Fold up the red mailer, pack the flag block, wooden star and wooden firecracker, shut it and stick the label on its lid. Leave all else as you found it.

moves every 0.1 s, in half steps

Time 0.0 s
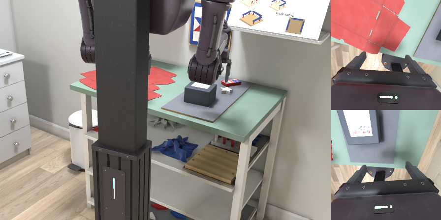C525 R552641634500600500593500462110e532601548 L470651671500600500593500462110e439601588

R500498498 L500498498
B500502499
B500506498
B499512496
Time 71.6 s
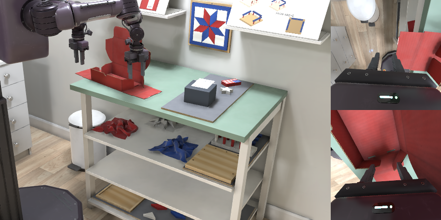C525 R468667702501600501578499563062e461569633 L386674765500600500578500437035e319574753

L502546500
L502542498
L502526496
L505514495
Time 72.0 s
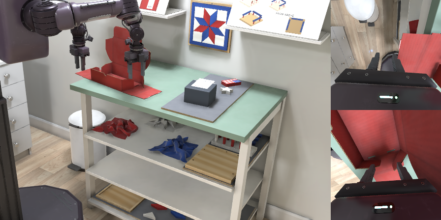C525 R468667702501600501578499563062e461569633 L387682764500600500578500437035e322578753

L507504493
L509500491
L509498491498500500500
L507490495493500493500
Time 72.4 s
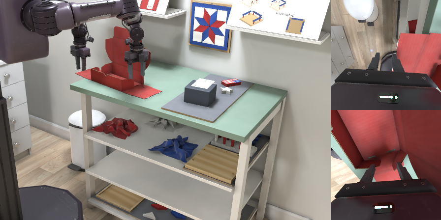C525 R468667702501600501578499563062e461569633 L388683763500600499578500437034e323579753

L507482495488500482500
L509476491479500473500
L514472488472500466500e444500497
L524468483471500460500
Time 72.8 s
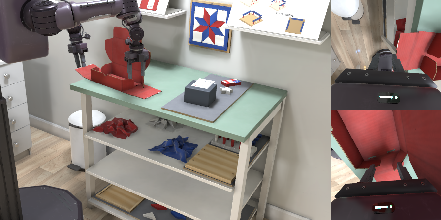C525 R468667702501600500578499562062e461569633 L389678762520596483576473440034e312579753

L535462474469500458500
L546464465472500464500
L551470462479500471500
L551478460486500480500
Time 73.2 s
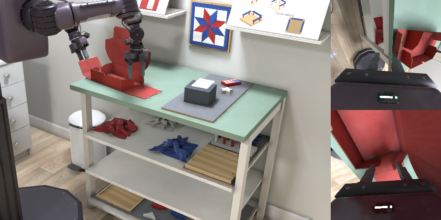C525 R468667702501600501578499562062e461569633 L398671755542584466566446448034e305581751

L542486467491500487500
L507496495498500498500
L468502530505500507500
L453506553514500518500e508480501
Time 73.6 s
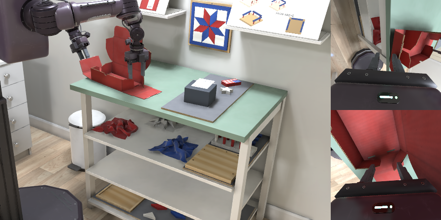C525 R468667702501600501578499562062e461569633 L397671757541585466566447447035e304582751

R492512497498498502500 L459510560523500529500e534474506
L469520555530500538500e557482509
L477528544531500540500e570488508
L487518527521500527500e552494504
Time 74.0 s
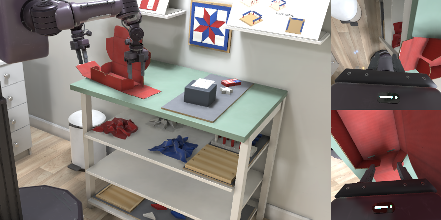C525 R468667702501600500578499563062e461569633 L391675768518597485576477439035e314578753

L497504510509498509500e522496501
hold
hold
hold
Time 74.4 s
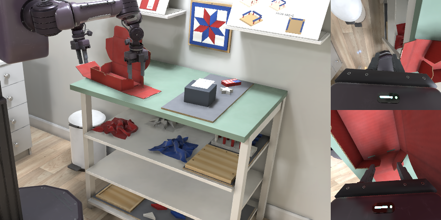C525 R468667702501600500578499563062e461569633 L391675769516598487577479439035e316577753

hold
L500500496
L498502496
hold
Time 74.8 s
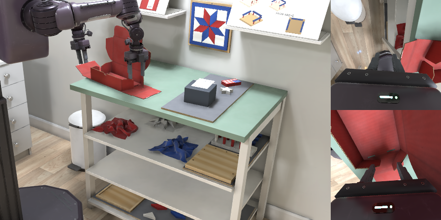C525 R468667702501600500578499563062e461569633 L391676768516598487577479439035e316577753

hold
hold
L517506490493502491520
L534512482486504482500
L535502480479502473500
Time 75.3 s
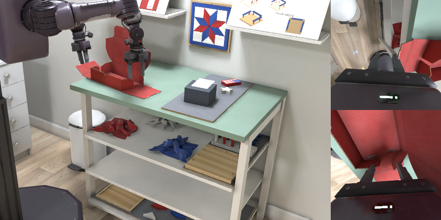C525 R468667702501600500578499563062e461569633 L394677767522596482574471440034e316579753

L529482479474500467500
L527468477476500469500
L534464472481500478500
L545466463486500484500
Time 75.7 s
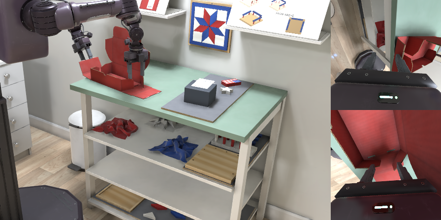C525 R468667702501600500578499563062e461569633 L400672762542584465565446447055e310582752

L556472454490500487500
L561476449491500487500e520504502
L561482449491500489500
L561490449491500489500
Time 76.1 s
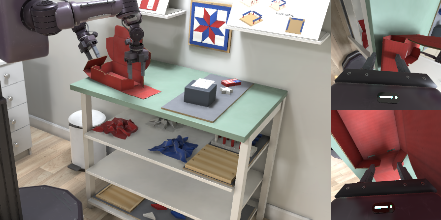C525 R468667702501600500578499563063e461569634 L413666752549577459560436452055e313583752

L561498449490500487500
L558504451493500491500
L554510454500498496500
L538510468522490503500
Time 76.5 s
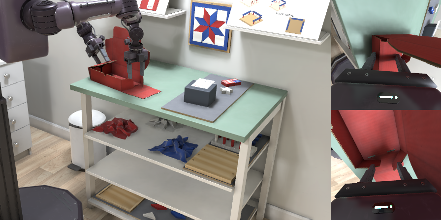C525 R468667703501600500578499563062e461569634 L426667741555571456555430455055e319588752

L516512484545482507500e502488502
L509508491556478507500e506484503
L507506493558476507500e518488502
L507506493558478507500
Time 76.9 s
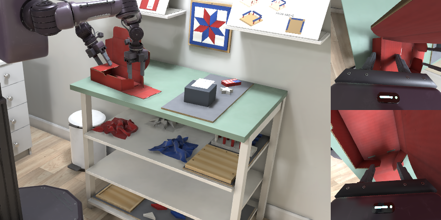C525 R468667703501600500578499563062e461569634 L427669740554584496567454442055e320585752

L507506493558480505500
L505506495558484503500
L505506495554488502500
L505502495534492502500
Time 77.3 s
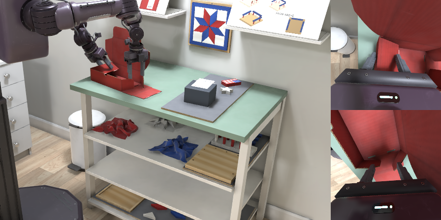C525 R468667703501600500578499563062e461569634 L428670739549578539576483437056e333587751

hold
L502500496500500498500
hold
hold
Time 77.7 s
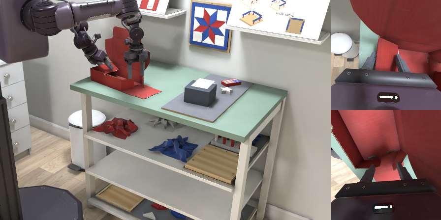C525 R468667703501600500578499563062e461569634 L428670739549576543577486438056e335588750

L494508503503502506460
L484516512509502511460
L478520517512500516460
L476518519512498514500e507520495
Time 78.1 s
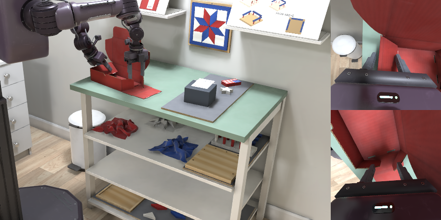C525 R468667703501600501578499563062e461569633 L426673741544577547577495436047e337589749

L482512514507498509460e500518496
hold
L494500503502500502500
L496502503
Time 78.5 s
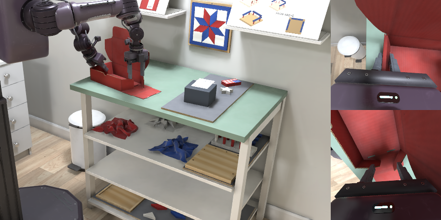C525 R468667703501600501577499563062e461569633 L424674742542576549577498437017e336591749

hold
hold
hold
hold
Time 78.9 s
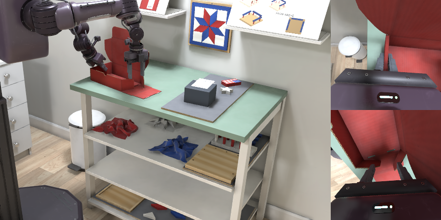C525 R468667703501600500578499563062e461569634 L424674743542576549577499437010e336591749

L500514498
L500526500
L498536500
R497512496 L498544500
